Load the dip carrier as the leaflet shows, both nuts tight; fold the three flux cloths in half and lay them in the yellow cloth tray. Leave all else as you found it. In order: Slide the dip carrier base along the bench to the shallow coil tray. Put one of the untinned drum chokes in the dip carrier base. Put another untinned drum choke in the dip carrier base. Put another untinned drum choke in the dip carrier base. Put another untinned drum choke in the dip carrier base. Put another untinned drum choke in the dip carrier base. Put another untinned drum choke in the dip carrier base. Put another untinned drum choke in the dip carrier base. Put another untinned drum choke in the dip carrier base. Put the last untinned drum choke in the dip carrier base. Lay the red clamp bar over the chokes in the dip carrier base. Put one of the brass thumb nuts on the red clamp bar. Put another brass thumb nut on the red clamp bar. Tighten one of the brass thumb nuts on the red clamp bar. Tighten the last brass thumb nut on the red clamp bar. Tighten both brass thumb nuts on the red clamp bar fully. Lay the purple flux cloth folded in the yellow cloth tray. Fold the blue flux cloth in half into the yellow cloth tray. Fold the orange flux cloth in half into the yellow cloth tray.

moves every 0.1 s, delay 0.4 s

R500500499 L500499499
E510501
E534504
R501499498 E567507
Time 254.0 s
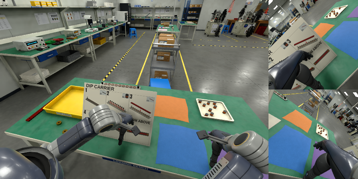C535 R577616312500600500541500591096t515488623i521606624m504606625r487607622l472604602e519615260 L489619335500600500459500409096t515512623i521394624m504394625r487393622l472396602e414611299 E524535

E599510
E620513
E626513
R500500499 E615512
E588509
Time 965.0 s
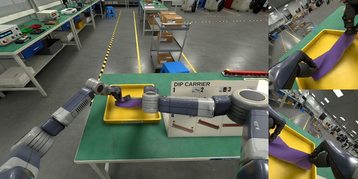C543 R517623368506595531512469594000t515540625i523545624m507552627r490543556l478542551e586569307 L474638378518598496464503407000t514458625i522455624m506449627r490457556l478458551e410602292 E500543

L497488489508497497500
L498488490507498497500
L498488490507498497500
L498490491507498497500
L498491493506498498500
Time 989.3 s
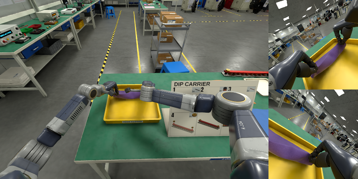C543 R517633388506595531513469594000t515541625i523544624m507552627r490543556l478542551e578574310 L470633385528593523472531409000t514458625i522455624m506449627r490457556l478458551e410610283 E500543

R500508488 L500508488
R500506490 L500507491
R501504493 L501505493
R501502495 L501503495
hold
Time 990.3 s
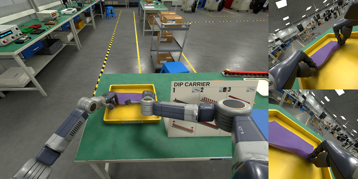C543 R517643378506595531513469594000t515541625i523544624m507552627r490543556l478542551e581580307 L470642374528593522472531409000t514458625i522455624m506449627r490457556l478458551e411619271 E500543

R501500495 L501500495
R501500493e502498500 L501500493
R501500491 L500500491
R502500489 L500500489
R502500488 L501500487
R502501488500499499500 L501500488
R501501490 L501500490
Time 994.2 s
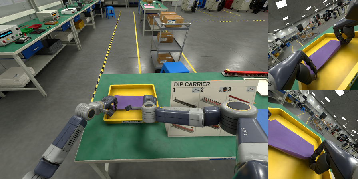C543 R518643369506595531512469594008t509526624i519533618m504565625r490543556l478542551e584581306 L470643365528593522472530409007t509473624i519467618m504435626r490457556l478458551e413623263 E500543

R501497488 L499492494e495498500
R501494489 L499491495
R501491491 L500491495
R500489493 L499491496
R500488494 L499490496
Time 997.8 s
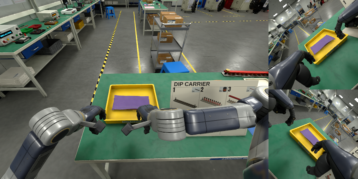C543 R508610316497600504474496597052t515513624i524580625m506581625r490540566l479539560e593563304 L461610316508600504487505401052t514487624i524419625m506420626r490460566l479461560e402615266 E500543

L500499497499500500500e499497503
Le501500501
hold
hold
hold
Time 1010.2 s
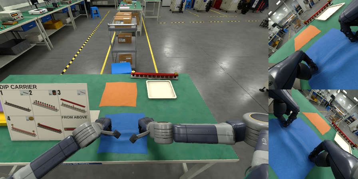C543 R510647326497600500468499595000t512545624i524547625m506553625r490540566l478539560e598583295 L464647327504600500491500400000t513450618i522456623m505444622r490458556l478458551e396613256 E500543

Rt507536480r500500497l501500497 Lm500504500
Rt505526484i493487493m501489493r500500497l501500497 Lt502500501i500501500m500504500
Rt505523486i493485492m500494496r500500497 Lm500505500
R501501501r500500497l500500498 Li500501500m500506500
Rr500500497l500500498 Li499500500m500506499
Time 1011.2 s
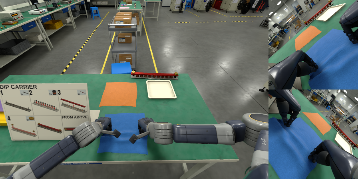C543 R510647326496600499468500595000t514559620i524545624m505541619r490540559l479539554e598583296 L464646327503600501491501400000t513454625i524452625m506446627r490460566l479461559e396613257 E500543

Rl500501499 Li493517491r500500497l501499497
Rr499501499l500501499 Lr500500497
Rr500502499 Lr500500497l500500498
Li494517491r500500497l500500498
Ll500500498
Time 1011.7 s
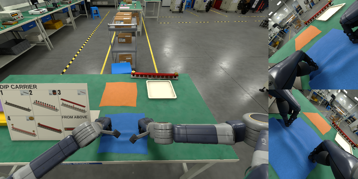C543 R510647326496600499468500595000t515559620i524546624m505541620r490541557l479541552e598583295 L464646327504600501491501400000t515450624i524454624m507446626r490460563l479461557e396613257 E500543

Lr500499498l500499498
Lr500499498
Ll500499499
Lr500499499l500499499
R501499501 L500501498
R501497501 L500499498r499499499l500499499
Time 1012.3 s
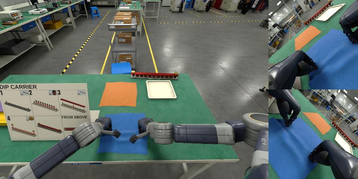C543 R510647326496600499468500595000t515559620i524546624m505541620r490543556l478542551e598583295 L464646327504600501491501400000t514450623i523454624m506446626r490460558l479460552e396613256 E500543

R501494501 L500496499r499499499
R500491500 L500492499r499498499
R500489500 L501490499
R500489500 L501489499499500500500
R501489501t500486505i500504500m501510505r500499501l500500501 L501490499
R501491501t499484506m500510505r500498504l501499504 L501492500t501508501i501496502m500502500r500501503l501501503
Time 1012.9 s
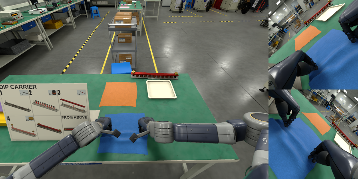C543 R510645326497600499468500595000t515559620i524546624m505541620r490543556l478542551e598582295 L464645327504600500491500400000t514450623i523454624m506447626r490458556l478458551e396613256 E500543

R500493500i501504499m500510504r500498507l501498506 L501494499r500502506l501502505
R500496499t498486505m500510504r500498507l501498506 L501496499t502507500i501496501m500502499r500502507l501502506
R500498499i502503501r500499505l500499504 L500498499t503500498i501499500m499504498r500501503l500501503
Rt497487504m499508504 Lt502500499
Ri502502502l500500501 Lt502498499i500501500r500500499l500500499
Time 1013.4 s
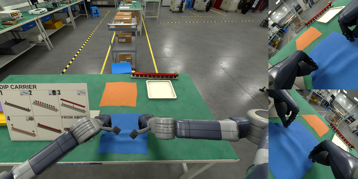C543 R510640327497600499468500595000t515557621i524548624m505542620r490542558l478541553e599580296 L464640327503600499491499400000t514452624i524452625m506446627r490458558l478459552e396612260 E500543

hold
Lr500500499
Rt496487503m499508504r500500501
R501500500t496487503i501502501
Ri502502501l500500501 Ll501499499
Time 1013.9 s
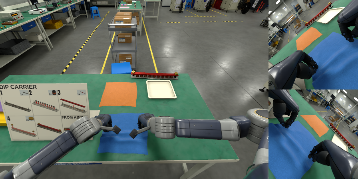C543 R510639327497600499468500595000t515557621i525548624m505544620r490540565l478539558e599579296 L464640327504600499491499400000t514456623i525450625m505448626r490459562l478460556e396612260 E500543

Rt496491503i501501501m499506504r500500499l501500499
Rr500500497l501500498
hold
Rr500500497l500500498 Li501500500
Rr500501498l500501498 Lt501501500i501497501
Rt496492502i501500500 Lt501511503i503484504m501494502r500502505l501501501
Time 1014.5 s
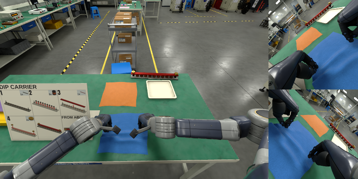C543 R510639327497600499468500595000t515555620i527549625m504544620r490540565l479539559e599579296 L464640327504600499491499400000t514456623i525450626m505448626r490459561l479460555e396612260 E500543

Rr500501499 Lt500531504i501465503m501473504r500501528l502505514
Lt501544502i498457500m500454502r498472556l500494541
Lt501540499i495461496m498456498r494442554l495461551
Rm498507504 Lt501527496i496478496r498435530l491433531
Lt500515496i497487496m499487496r500458505l494447508
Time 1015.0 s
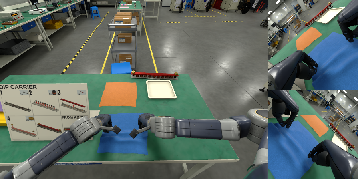C543 R510639327497600499468500595000t515555621i527548625m504544620r490541561l479540555e599579296 L464640327504600499491499400003t515462624i527441628m505445627r490461564l479460556e396612260 E500543

Lt499508498i498492497m500495498l497471494
Rm499507504 L500499499r501494499l500490496
hold
Ll500498499
Rt496492503i501502501m498506503
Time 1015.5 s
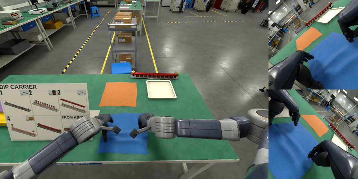C543 R510639327497600499468500595000t515554620i527548625m504544620r490541561l479540555e599579296 L464640327504600499491499400096t516509623i522400626m504395626r487397623l472403605e396612260 E500543

Rt495482505i503513503m498510504r500499502
Rt493464507i503529504m499527507r500496518l503495508
Rt495452505i499546500m499547506r498516550l501500533
Rt500454499i497545497m499551501r496554557l497528551
Rt503466496i495531496m500533499r497563539l489563539
Rt503479496i496515496m500515498r500546511l490560515
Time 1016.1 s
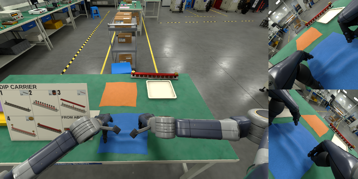C543 R510639327497600499468500595000t515548623i529555627m503549622r490540562l479540555e599579296 L464639327504600499491499400096t515512623i521399626m504394625r488393622l472396602e396612260 E500543

Ri497507498m501507499r501521500l496539494
Rt501496499i498504499m501504499r500510499l501511495
Rl501506496
Ri499500500l501503498 L500500500500501499500
R500500500500501500500t501500500m501500500 L500500500500502499500
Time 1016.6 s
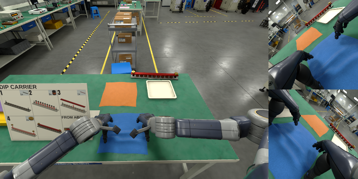C543 R510639327497600499468500595096t513490623i524603625m502604626r488599623l471596607e599579296 L464640327504600499491499400096t515512623i521399626m504394625r488393622l472396602e396612260 E500543

R499500501500503500500i499501500 L500500500500503500500
R499501501501504500500t501500500m501499500 L500500501500504500500
R499501502501505500500i499500500e494502504 L499500501501505500500
R498501502500506500500 L499500501501507500500
R498501502500506500500 L499501502500508500500
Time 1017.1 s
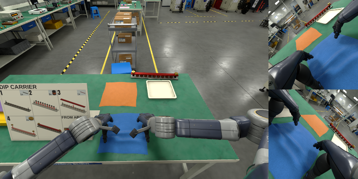C543 R510639327497600499469500595096t514488623i522605624m503607625r487606622l472605602e599579296 L464640327504600499489499401096t515512623i521399626m504394625r488393622l472396602e396612260 E500543

R498502503500507500500 L499501503500508500500
R499504503500506500500 L499503502501507500500
R499509500 L500508500501504500500
R500511499 L500511499
R501509499 L500510499500500500500
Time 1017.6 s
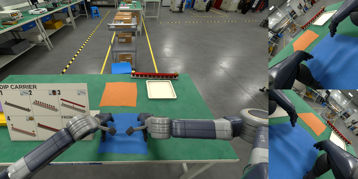C543 R509640329497600500480499598096t515488623i521606624m504606625r487606622l472605602e596581298 L464640328504600499477500403096t515512623i521399626m504394625r488393622l472396602e393610259 E500543

R501506499 L501507499
hold
hold
hold
R500500499 L500500500
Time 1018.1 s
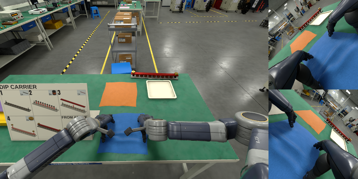C543 R509645330497600500483500599096t515488623i521606624m504606625r487606622l472605602e594585298 L464645329504600499472500404096t515512623i521399626m504394625r488393622l472396602e392609257 E500543

L500501500
R500501499 L500502499
R500501500 L500502499
R500501500 L500502499
R500501499 L500502499
L500502499
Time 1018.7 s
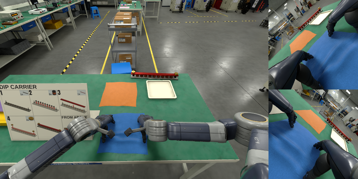C543 R509646329497600500483499599096t515488623i521606624m504606625r487606622l472605602e594585298 L464646329504600499472500404096t515512623i521399626m504394625r488393622l472396602e393610257 E500543

R501501499 L500503499
hold
R500501500
R500502500
Lm499500501
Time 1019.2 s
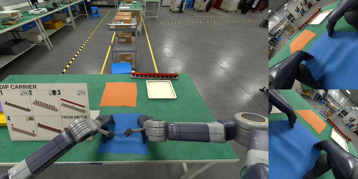C543 R509646330497600500483499599096t515488623i521606624m504606625r487606622l472605602e594586298 L464647329504600500472501404096t515512623i521399626m504394625r488393622l472396602e393610256 E500543

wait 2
Rt500512501i500494501m500493500r500494500l500495503 Lt500494502i500504500m500508501r500507500l500505503
Rt500517501i500488501m500488500r500489500l500491505 Lt500488501i500509500m500512500r500512500l500509505
R501501499500500500500t500515501i500487501m500488500r500489499 Ll500509504
Rt500515501i500489500m500487501r500490499l500492504 Lt500488501i500506499m500512500r500510499l500509504
R500502498501500500500t500515501i500489500m500487501r500489500l501490503 Lt500485500i500508499m500513500r500511500l500508503
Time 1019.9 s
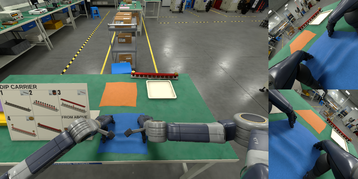C543 R509647330497600501483499599096t515488623i521606624m504606625r487606622l472605602e593586298 L464647329504600500472502404096t515512623i521399626m504394625r488393622l472396602e393610256 E500543

Rt500515500i500489499m500488500r500487500l501489502 Lt500485501i500510500m500501501r500511500l500514502
Rt501502500i500489500m500488500r500487500l500488501 Lt500485501i500511500r500512500l501513501
R501503501t501500500i500488500m500488500r500488500l500488500 Lt500500501i500511500r500512500l500510499
Ri500490500m500488500r500489500l500489500 Lt500502500i500511500r500512500l500508499
Ri500495500m500495500r500495500l500495500 Lt500497500i500499500m500501500r500496500l500492500
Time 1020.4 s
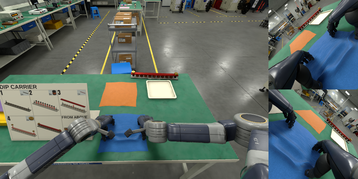C543 R509647330496600502483498599072t514503624i521587626m504593626r487590621l472592608e594586298 L464647329504600500472501404081t515502624i521410626m504403625r488409622l472409609e393610256 E500543

Rt501505500i500500499m499499499 L500503499t500491500i500499500m500501500l500491500
Rt501511500i500499499m499498499 L500502499t500487500i500500499m500503500r500493500l500493500
Rt501513500i500497499
R501503500m500497500r500499500l500499500 Lt501489500i500503499m500504500r500501500l500501500
Rt501512500i500497500m500497500 Lt501490500m500505500r500502500l500502500
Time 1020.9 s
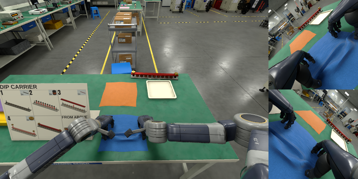C543 R509646330496600502483497598060t514502624i521571625m505582626r487572621l473574609e594586297 L464647329504600500472501404068t515498624i521425626m504405625r488425622l472423609e393610256 E500543

Ri500498500m500496500r500498500l500498500 Li500502500
Ri500498500r500498500 L500503500t501491499i500502500m500505500r500502500l500502500
Rt501512500i500498500m500496500r500498500l500498500
Ri500498500m500496500r500498500l500498500 Lt501490499m500505500r500502500
Ri500498500r500498500l500498500 L500502500t501491500i500502500m500506500r500502500l500502500
R500502501t501512500i500498500m500496500l500498500 Li500503500r500503500
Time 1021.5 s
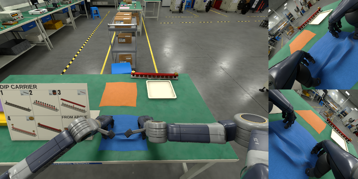C543 R509647330497600501483498598052t515507624i521568624m504580625r487571621l472573609e594586298 L464647329504600499472500404060t514491625i521426625m504406625r488420622l472418609e393610257 E500543

Ri500498500r500498500 Lt501492500m500506500l500503500
Rt501511499i500498500m500496499r500498500l500498500 Lt501491499i500502500m500505500r500502500
R501503500t501512499i500498500r500497500l500497500 Li500502500m500505500r500502500l500502500
Ri500497500m500496499 Li500502500l500502500
R501502501t501511499m500497500r500498500l500497500 Lt500493500i500502500m499505500r500502500l500502500
Rt501511499i500498500r500498500 L500503499i500502500m499506500r500503500l500502500
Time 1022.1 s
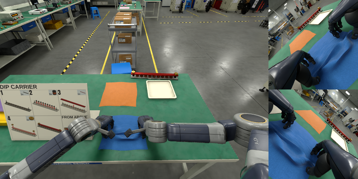C543 R509646330497600501483498599044t515511624i521564624m504576625r487568621l472570609e594586298 L464647329504600499472500404051t515487624i521430625m505410625r488423622l472421609e393610257 E500543

R500500500500500500500t500503500i500506501m500501501r500505500l500505500 L500500500t500494500i500502500l500502500
Rt500506500i500501501m500500501r500499500l500499500 Lt501493499i500503500m500505500r500503500l501503500
Rt500509499i500497500m500498500r500497500l500497500 Lt500494499i500503500m500504500r499503500l501503500
Rt500510499i500494499m500499500 Lt500494499i500503500m500504500l500503500
Rt500509499i500495499m500498500r500496500l501497500 Li500503500m500504500r500503500l500503500
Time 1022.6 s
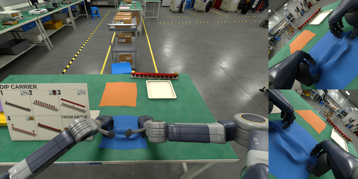C543 R509647330497600501483499599035t515516624i521561624m504571625r487564621l472566609e594586298 L464647329504600499472500404042t515481624i521433625m504414625r488427622l472424609e393610257 E500543

Rt500504500m500498500r500497500l501497500 Lt500497500i500503500m500505500l500503500
Rt500501500m500498500 Lr500503500
Rt500499500m500498500r500498500l500497500 Lt500497500i500502500m500505500l500502500
Rr500498500 Lt500497500i500502500r500503500l500502500
Rt500498501i500500501 Li500503500m500505500l500503500
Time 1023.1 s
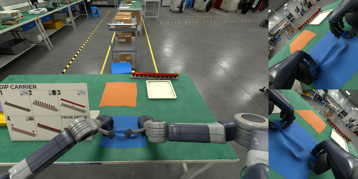C543 R509646329497600501483499599022t515527623i521558624m504570625r487561622l472564609e594586297 L464647329504600500472501404030t515473623i521438625m504418625r487431622l472429609e393610256 E500543

Lr500502500l500503500
Rr500499500l500499500 Lr500502500
Ri500499500m500498500r500498500l500498500 Lt500501500m500504500r500502500l500502500
Rt500504499i500497499m500497500 Lt500502501i500499500m500503500r500502500
R500499501t500509498i500494498m500496499 Lt500503501
R500498502t501516496i499491497m500495499r500499500l500499500 Ll500501500
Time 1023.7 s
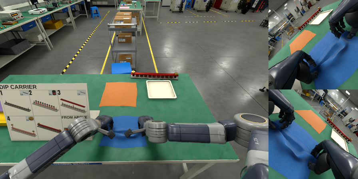C543 R509646329497600501483499599021t515526624i521558625m504568625r487558621l472560609e594586297 L464646329504600500472501404023t516470623i521442625m504422625r487435622l472433609e393610256 E500543

R500497503499500500500m500495499r500499500l500499500 Lr500501500
R500497503t501510497i500494498r500498500l500498500
R500498503i500494499m500497500r500497500l500497500
R500499502t501508498 Lt500502500
R500499501t501509498i499493498m500498500r500498500l500498500
Rt501510497i499492497m500497499r500497500l500498500
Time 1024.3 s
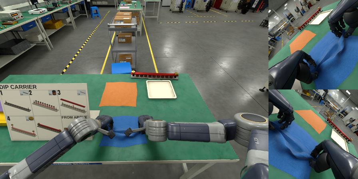C543 R509646330497600500483500599005t516536622i520552623m504562624r487556621l472558609e594586297 L464646329504600500472501404025t515472624i521441625m504422625r487437622l472435609e393610256 E500543

Rt501511497i499491497l500497500
Ri500490497m500497500r500497500
hold
Rt501512496i499490496m500498500r500498500l501498500
Rt501513496i498489497m500498500r500498500
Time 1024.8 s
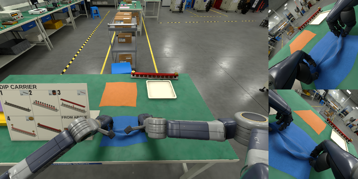C543 R509645331497600500483500599003t515537622i520551625m504558624r487552622l472554609e593585298 L464646329504600500472501404026t515473624i521441625m504422625r487438622l472436609e393610256 E500543

hold
Rm500498500l500499500
Rt502514495i500488495r500499500l500498500
Rt502515495m500498499r500499500
Rm500498499
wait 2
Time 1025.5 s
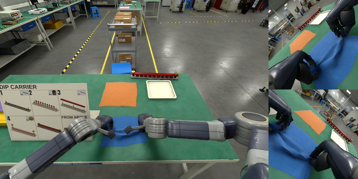C543 R509645331497600500483500599001t515537623i520550625m504555624r487548622l473550609e594585298 L464646329504600500472501404027t515473624i521441625m504422625r487438622l472436609e393610256 E500543

hold
R500498499
R500495499
R500493499
R500492499
R500492499
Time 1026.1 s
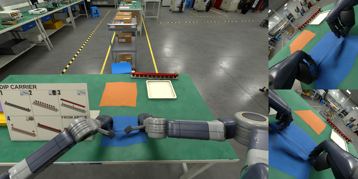C543 R509645331497600500483500599000t516537623i523550625m504554624r487547622l473549609e593585298 L464646329504600500472501404027t515473624i521441625m504422625r487438622l472436609e393610256 E500543

R500492499
R500493499500501500500
R500493499
hold
hold
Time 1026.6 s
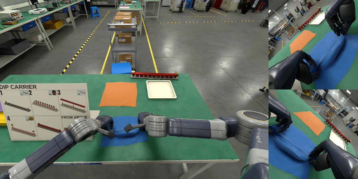C543 R509641331497600500483500599000t515538623i523550625m504553624r487547622l473549609e594584298 L464646329504600500472501404027t515473624i521441625m504423625r487438622l472436609e393610256 E500543

hold
hold
hold
Lt500503501i501496501m500501500r500497500l500497501
Lt499515502i501482503m500492501r500483502l500488501
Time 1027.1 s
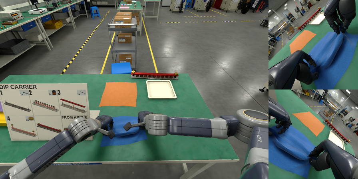C543 R509639331497600499484500599000t515538623i523550625m504553624r487547622l473549609e594583299 L464646329504600500472501404027t515473624i521441625m504423625r487438622l472436609e393610256 E500543

Lt500527501i500468502m500482500r500474502l499474499
Lt500530500i500468500m500480500r500471500l499474497
Lt500527498i499470497m500483499l500482496
Lt500518496i500478495m500493499r500488498l501490496
Lt500512497i500492498m500495500
Lt500504499i500502500m500496500
L500501500t500496501i500506502
